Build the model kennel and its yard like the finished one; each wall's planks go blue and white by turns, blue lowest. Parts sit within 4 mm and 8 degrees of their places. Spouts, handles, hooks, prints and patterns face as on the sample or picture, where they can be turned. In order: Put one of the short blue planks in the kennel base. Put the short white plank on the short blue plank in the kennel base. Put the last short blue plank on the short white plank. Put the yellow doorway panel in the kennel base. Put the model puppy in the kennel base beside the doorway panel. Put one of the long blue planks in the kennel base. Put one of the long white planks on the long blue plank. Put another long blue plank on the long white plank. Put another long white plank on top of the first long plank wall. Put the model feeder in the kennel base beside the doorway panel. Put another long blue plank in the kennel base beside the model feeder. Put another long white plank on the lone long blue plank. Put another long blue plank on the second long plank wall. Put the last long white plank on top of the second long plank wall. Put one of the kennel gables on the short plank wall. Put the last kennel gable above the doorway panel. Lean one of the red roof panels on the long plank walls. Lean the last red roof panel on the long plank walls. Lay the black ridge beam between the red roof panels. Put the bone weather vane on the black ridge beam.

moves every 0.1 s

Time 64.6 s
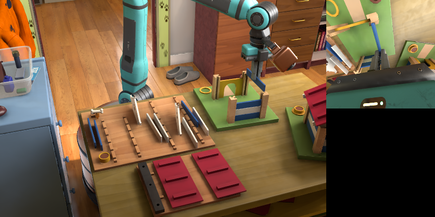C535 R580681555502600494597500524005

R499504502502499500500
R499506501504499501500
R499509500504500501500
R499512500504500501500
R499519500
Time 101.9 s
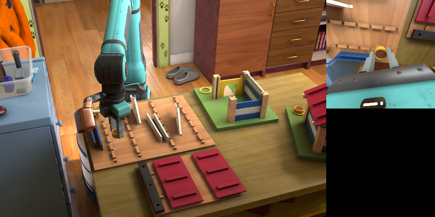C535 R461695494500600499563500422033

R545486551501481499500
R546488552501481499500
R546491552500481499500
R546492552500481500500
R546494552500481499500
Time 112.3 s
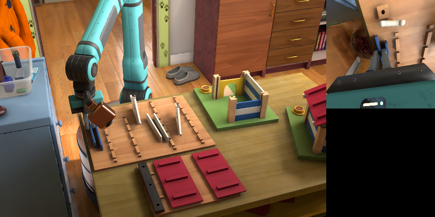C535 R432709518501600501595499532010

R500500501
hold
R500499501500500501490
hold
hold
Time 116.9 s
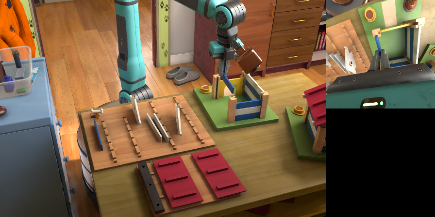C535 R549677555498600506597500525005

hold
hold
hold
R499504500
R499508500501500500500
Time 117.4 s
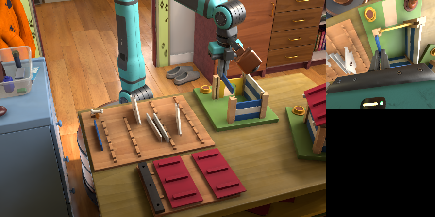C535 R549678555499600506597500525005

R499509499
R499507499
R499505499
R500505499499500500500
R500505499497500499500
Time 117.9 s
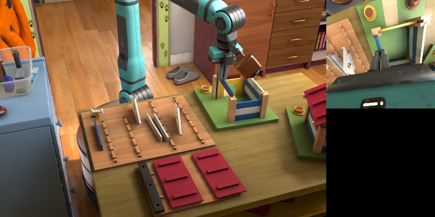C535 R549682554498600506597500525005

R500507500496500499500
R499509501495500499500
R499513501496500499500
R499520501
R499527501
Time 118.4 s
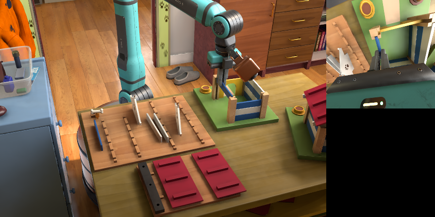C535 R549688554500600501597500525005

R499534501
R499539501
R499538501
R499533501
R499522501
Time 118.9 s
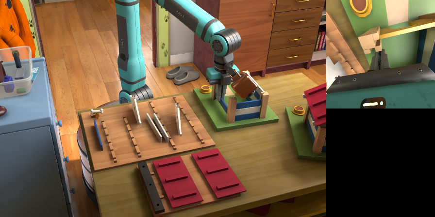C535 R549705554500600501597500525005

R499513501500500500512
hold
hold
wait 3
R500491501
R499483500
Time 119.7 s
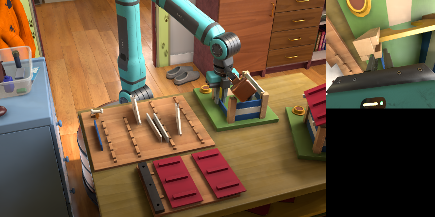C535 R549706554500600501597500525017

R493468497
R486459492499499500494
R474455485
R465458479500498500500
R456465474500498500500
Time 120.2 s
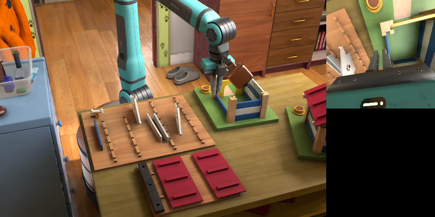C535 R542690550500600500597500526011

R452470472500498500500
R450477470500498500500
R448482469500497500500
R447489468
R446495467499497501500
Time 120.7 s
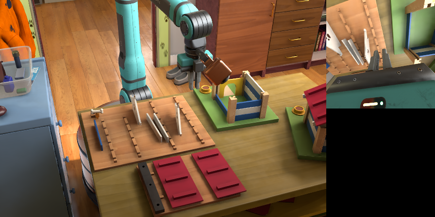C535 R520680536501600501596499530011

R447505468499497501500
R448514468
R452526472500498501500
R459536476500498501500
R470544482
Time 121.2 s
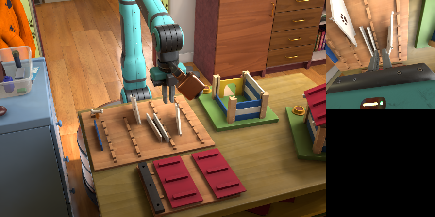C535 R499688522501600501594499533011

R480545488
R490538495
R495526499
R499513500
R500505501
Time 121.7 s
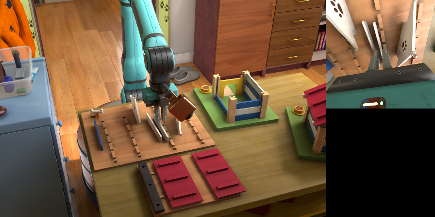C535 R493703519500600501594500533011

hold
hold
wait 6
R501500502
R501501502
R500503502
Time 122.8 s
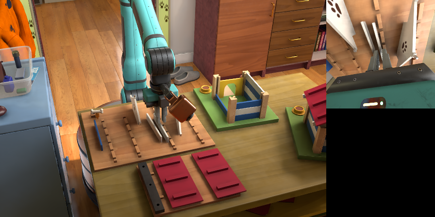C535 R494703519500600501594500533011

R499504501
R499505501
R500505501
R500505501
R500505501
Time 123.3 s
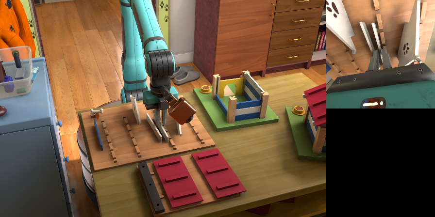C535 R494706519500600501594500533011

R500505501
R500505501
R500505501
R500505501
R500505501
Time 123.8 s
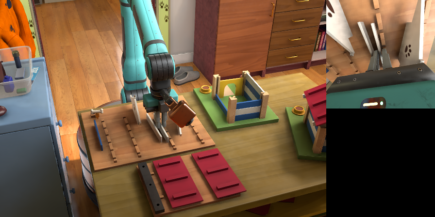C535 R494709519500600501594500533011

R500504501
R500503501
hold
R500500501
R500500501499499500489
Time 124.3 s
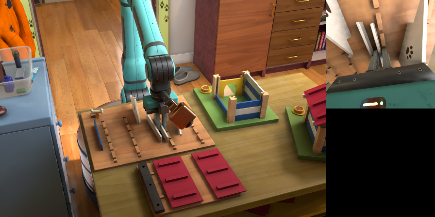C535 R494710519500600501594500533011

hold
hold
hold
hold
hold
R499492501
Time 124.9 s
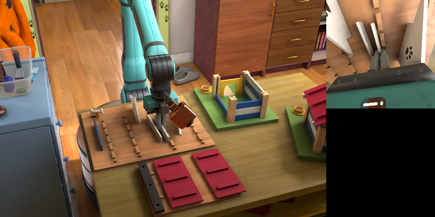C535 R494710519500600500594500534005

R500483501
R502467502
R507455504500501500500
R513447508
R521445511500501500500
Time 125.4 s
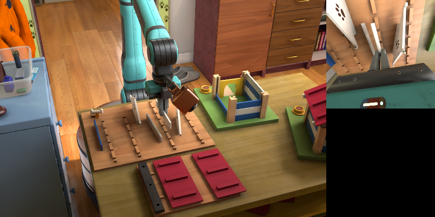C535 R496696520500600500594500534005

R529448515499501500500
R537453518499502499500
R543460521499502499500
R547467523499502499500
R550474525499502499500
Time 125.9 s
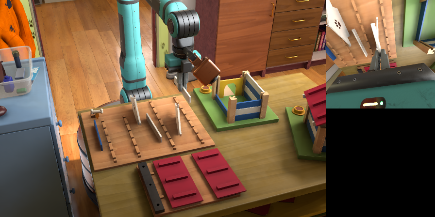C535 R514675529500600498595501531005

R552479527499503499500
R554485528499503499500
R555492528499503499500
R556499527498502499500
R554506526498502499500
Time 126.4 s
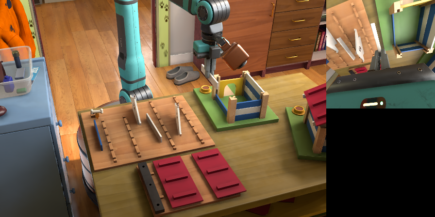C535 R538671541500600495596501527005

R547513523499502499500
R537518519500502498500
R523519512
R512517507500501499500
R504511503
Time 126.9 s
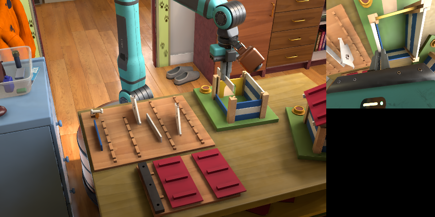C535 R551678548502600495597500525005

hold
hold
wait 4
R498499500
hold
hold
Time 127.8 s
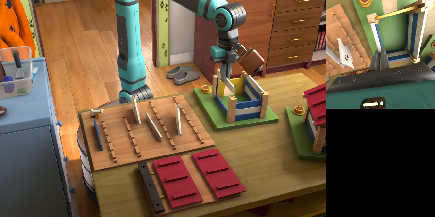C535 R551679548502600495597500525005

hold
R499502500
R499506500499500500500
R499508500
R499507502
R499505503
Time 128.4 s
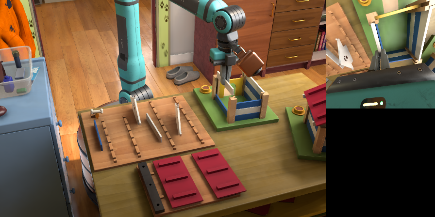C535 R551682547501600494597500525005

R499504503501500500500
R499504502502500500500
R499506501504500500500
R499509500504500501500
R499513500504500501500
